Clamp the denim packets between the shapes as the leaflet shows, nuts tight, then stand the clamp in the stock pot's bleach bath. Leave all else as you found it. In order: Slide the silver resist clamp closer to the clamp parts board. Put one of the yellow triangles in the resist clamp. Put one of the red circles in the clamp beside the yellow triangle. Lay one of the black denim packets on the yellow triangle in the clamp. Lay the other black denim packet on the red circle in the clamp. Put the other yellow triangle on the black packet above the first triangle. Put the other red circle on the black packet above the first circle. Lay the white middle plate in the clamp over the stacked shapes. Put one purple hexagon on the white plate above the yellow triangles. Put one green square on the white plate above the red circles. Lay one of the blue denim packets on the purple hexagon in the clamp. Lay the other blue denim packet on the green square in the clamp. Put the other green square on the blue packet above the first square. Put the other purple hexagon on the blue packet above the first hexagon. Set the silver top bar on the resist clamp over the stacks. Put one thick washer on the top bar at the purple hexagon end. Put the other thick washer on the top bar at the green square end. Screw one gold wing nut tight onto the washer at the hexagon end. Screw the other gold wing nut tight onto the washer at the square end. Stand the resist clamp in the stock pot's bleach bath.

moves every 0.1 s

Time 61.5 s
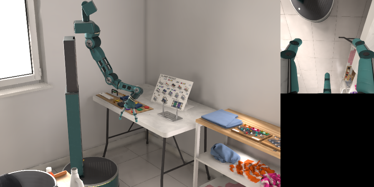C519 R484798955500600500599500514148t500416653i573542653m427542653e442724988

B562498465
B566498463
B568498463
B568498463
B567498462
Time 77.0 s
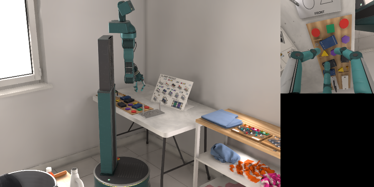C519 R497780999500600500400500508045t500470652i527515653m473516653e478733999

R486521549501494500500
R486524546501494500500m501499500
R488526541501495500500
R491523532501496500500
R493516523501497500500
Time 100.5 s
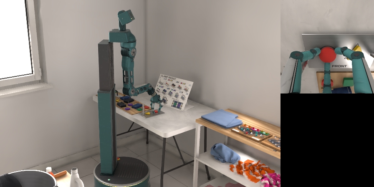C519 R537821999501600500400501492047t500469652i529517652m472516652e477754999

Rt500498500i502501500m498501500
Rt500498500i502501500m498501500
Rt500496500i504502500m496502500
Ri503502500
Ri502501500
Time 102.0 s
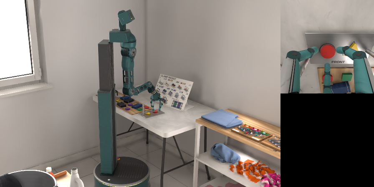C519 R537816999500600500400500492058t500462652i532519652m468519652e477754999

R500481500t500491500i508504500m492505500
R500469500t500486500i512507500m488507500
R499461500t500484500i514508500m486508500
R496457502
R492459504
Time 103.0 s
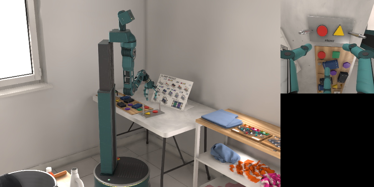C519 R521790999501600500401500484095t500444652i549528652m452528652e478754999

R456512523500494500500
R456514523500494501500
R456514523501494501500
R455514523501494501500
R455514524500494501500
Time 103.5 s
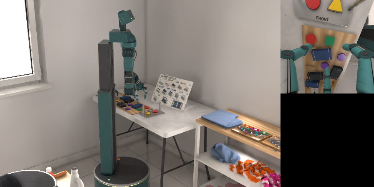C519 R497798999501600500404501473096t500444652i549528652m452528652e478754999

R455514524500494501500
R455514524500494501500
R455514523500494501500
R455513523500494501500
R455513523501494501500
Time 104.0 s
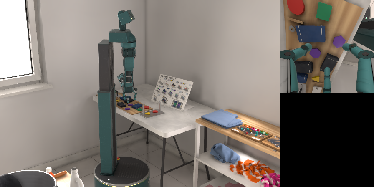C519 R472805999501600500407500462096t500444652i549528652m452528652e475753999

R456513523501494501500
R459512521500494501500
R464511519500495500500
R473509515500496500500
R481505510
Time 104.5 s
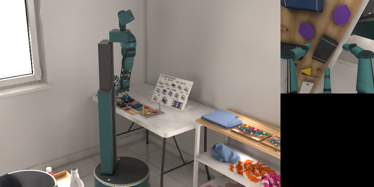C519 R453811999501600499411501454096t500444652i549528652m452528652e466749999

R491502504501499501500
hold
hold
R500500500
hold
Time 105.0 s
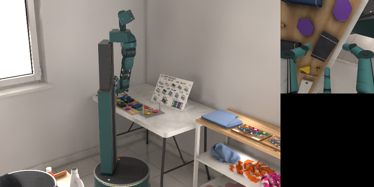C519 R451812999500600500411500454096t500444652i549528652m452528652e465749999

R500501500
R501509500
R503517500499499500500
R502520500
R501518500
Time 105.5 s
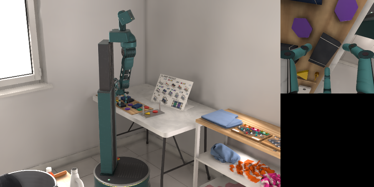C519 R452819999500600499412500453096t500444652i549528652m452528652e465748999

R500511500
hold
hold
hold
Rt500506500i495497500m505497500
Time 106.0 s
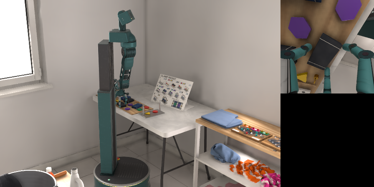C519 R452820999500600499412500453095t500444652i548528652m452528652e464748999

Rt500511500i491495500m509495500
Rt500506500
Rt500501500i499499500m501499500
Rt500499500i497498500m500500501
Rt500510499i489494499m511494499
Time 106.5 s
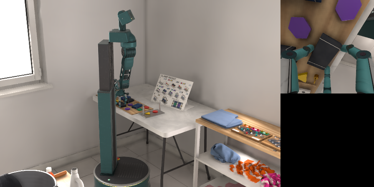C519 R452820999500600499412500453081t500450652i541524652m458524653e464748999

Rt500520496i477487494m524486494
Rt500527493i469482489m532482488
Rt500523495i475486492m523486492
Rt500518496i485491496m514492496
Rt500513498i492494499m507495499
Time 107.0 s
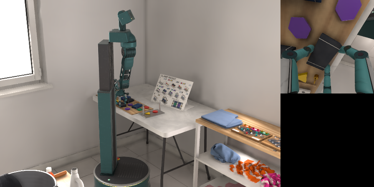C519 R452820999500600499412500453070t500451652i536521651m465520651e464748999

Rt500510499i496496500m503497500
Rt500508499i499497500m501498500
R502496498t500506500i500498500m499499500
R506489495i501498500m499499500
R512480490t500507499i499496499m500498499
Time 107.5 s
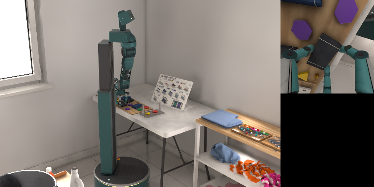C519 R454817999500600500412500453074t500451653i537522652m463522652e465749999

R517470484500499500500t500510498i496494498m503496499
R521463480500498500500t500511498i495493498m504494499
R523460478500498500500t500512498i495493499m505494499
R526460476500498500500t500510499i496493499m504494499
R529463474i497493499m503495499
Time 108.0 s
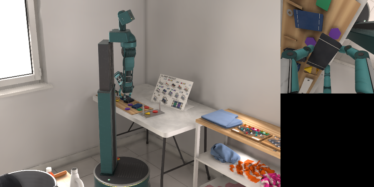C519 R466797999500600501413500450072t500451652i537521652m463521652e473753999

R532468471499498499500t500509499i497494499m502495500
R535474468499498499500i498494500m501495500
R538481466500498500500i498494500m501495500
R539488465500498500500i498494500m501495500
R539494464i498494499m501495500
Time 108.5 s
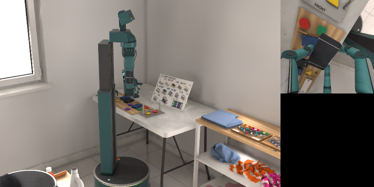C519 R486786999500600500415500447073t500451652i537521652m463521652e479754999

R540498463499498499500t500508499i499494499m500495500
R540500464i499495499m500495499
R540500464500498499500i500495499m499496499
R538503465i499495499m499496499
R535509468500498500500t500509499i498494500m500495500
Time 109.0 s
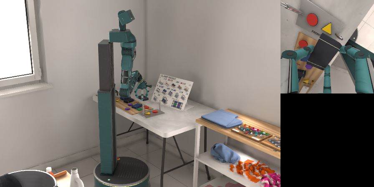C519 R507787999499600500417500444073t500451652i537521652m463522652e470751982

R529517474t500513498i496492499m503493499
R523525480t500514498i495492499m504492499
R516533486500500499500t500511498i496492498m503493499
R509539492t500510499i497493499m501494500
R504536496t500509499i499494499m500495500
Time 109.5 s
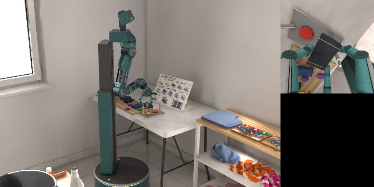C519 R517803999499600500418499443073t500451652i537521652m463521652e458749982

R501528498t500508499i499495500m499495500
R500516499i499495500m500495500
R500507500i499494500m500495500
Ri498494499m500495499
Ri498494499m500495499
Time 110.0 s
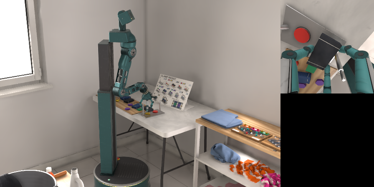C519 R517810999500600500418500443073t500451652i537521652m463521652e458749981

R500499500i499494499m500495499
Ri499494499m500495500
R500501500t500510499i498494499m501494500
R500508500t500511498i497493499m501494499
R501515501500499499500t500510498i497493499m501494499
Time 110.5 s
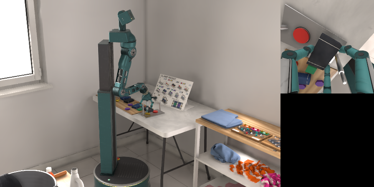C519 R517812999500600500418500443073t500451652i537521652m463521652e458749981

R501517501i498493499m500494499
R500515500t500509499i498494499m500494500
R500509500i498493499m500494500
R500503500i498493499m501494500
Rt500510499i498493500m501494500
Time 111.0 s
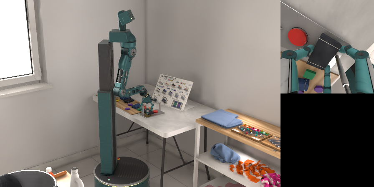C519 R517817999501600500418501443073t500451652i537521652m463521652e458749982

Ri498493500m501494500
Rt500507499i498495499m501496499
Rt500502500i499498500m500498500
Rt500499500i500500499m499500500
Rt500499500i501501500m499501500
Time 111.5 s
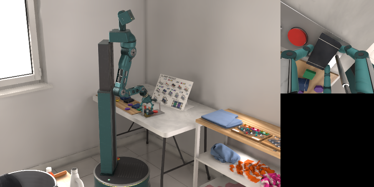C519 R517817999501600500418501443075t500449652i537521652m463522652e458749982

Rt500499500i502501500m498501500
Rt500498500i503502500m497502500
Rt500495500i507504500m492504500
Rt500494500i508505500m492505500
Rt500497500
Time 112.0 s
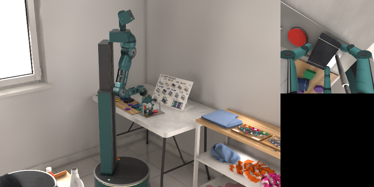C519 R517817999501600500418501443089t500444652i544526652m455526652e458749982

Rt500501500
Rt500503500
hold
hold
hold
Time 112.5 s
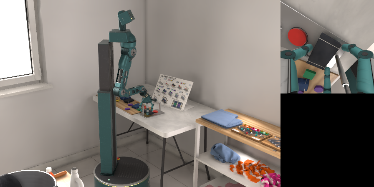C519 R517817999501600500418501443091t500446652i546527652m454527652e458749982

R500491500
R500481500
R500469500
R499461502
R496460507
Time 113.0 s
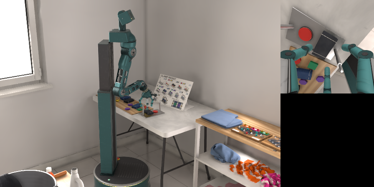C519 R517803999501600500418501443091t500446652i546527652m454527652e458749981

R494465513
R490474521500496501500
R486484527500492501500
R482496536499490500500
R479504543500489500500
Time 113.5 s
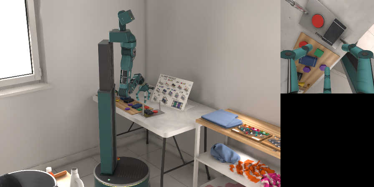C519 R509793999501600500425501433091t500446652i546527652m454527652e469751984

R477508546500489501500
R477510546500489501500
R476511547500489500500
R476511546501489500500
R476510546501489501500
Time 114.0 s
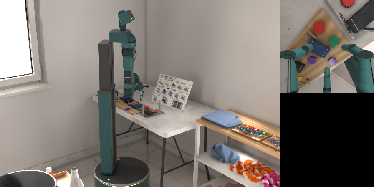C519 R496799999501600500441500419091t500446652i546527652m454527652e478754999

R476510546501489501500
R476510547501490501500
R477510546500490500500
R477510546500489500500
R476510546501489501500
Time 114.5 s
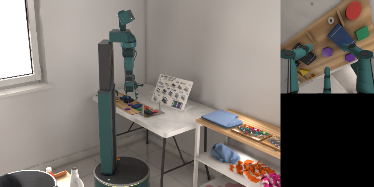C519 R483805999501600499458499409091t500446652i546527652m454527652e478752999

R476510546501489501500
R477510546501489500500
R479510543501490500500
R481509538501491501500
R486506528501494501500
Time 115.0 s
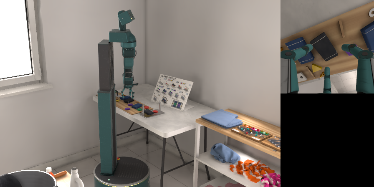C519 R471810999500600500476499403091t500446652i546527652m454527652e474743999

R491504519501496500500
R495502509
hold
hold
hold
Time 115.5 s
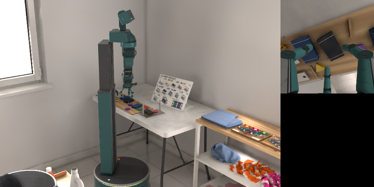C519 R469811999500600500478500402091t500446652i546527652m454527652e473740999

R502509498500499500500
R503517498
R502520498500499500500
R501518499
R500511500
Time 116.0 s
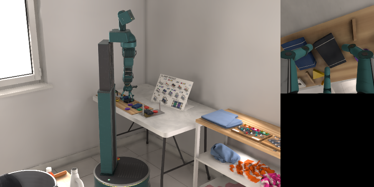C519 R470819999500600500479500402091t500446652i546527652m454527652e473739999

hold
hold
R500500499
hold
hold
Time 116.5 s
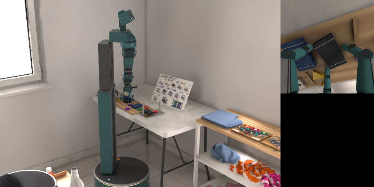C519 R470819999500600500479500402091t500446652i546527652m454527652e473739999

Rt500505500i495497500m505497500
hold
Rt500505500
Rt500505500i496498500m504498500
Rt500505500i494496500m506496500
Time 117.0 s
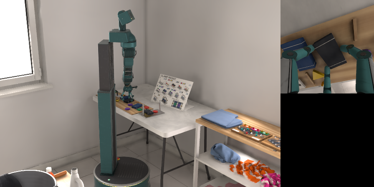C519 R470819999500600500479500402080t500452653i542524652m458524652e473739999

Rt500514498i482489497m518489497
Rt500522494i471483491m529483491
Ri471483491
Rt500512497i477487494m519489494
Rt500505499i484491497m512494497
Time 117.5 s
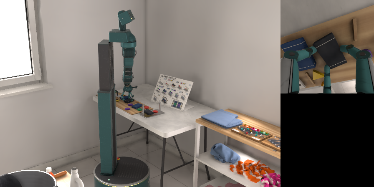C519 R470819999500600500479500402072t500458651i541524652m463521652e473739999

Rt500501500i488493498m507497499
Rt500499500i491495499m504499499
Rt500498501i493497500m503500500
R502497498500502500500t500497501i496498500m501502500
R505493495500505500500i495497499m502502500
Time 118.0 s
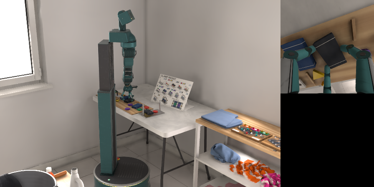C519 R471818999500600500477500403076t500455652i542525653m461523652e473739999

R509487490500508500500t500500499i490495499m504501500
R514479485500512500500t500503499i488493498m508499499
R517474481500516500500t500505499i487493498m510498499
R519472480500518500500i486492497m511497498
R519472479500518500500i488493498m510498499
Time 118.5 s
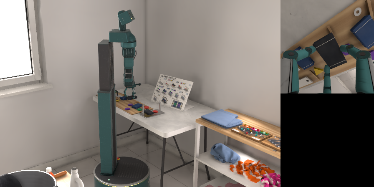C519 R479806999500600501452501412074t500456652i542524652m462522652e475746999

R520472478499518500500t500502500i490494499m508500499
R520474478499518500500t500501500i491495499m506501499
R521477477499519500500t501500500i493496499m504501499
R522480476499519500500t500499500m504502499
R523483476499518499500m504502500
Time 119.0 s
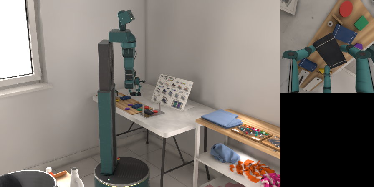C519 R490793999499600501425500434076t500455652i542524652m461522652e478749999

R524486475499518499500t500502500i488493498m507500500
R525488474499518500500t500505499i485492497m510499499
R525491472499518500500t500506499i485491497m511498498
R526494471499519500500t500504500i488493498m509499499
R527497470500519500500t500502500i490494498m507501499
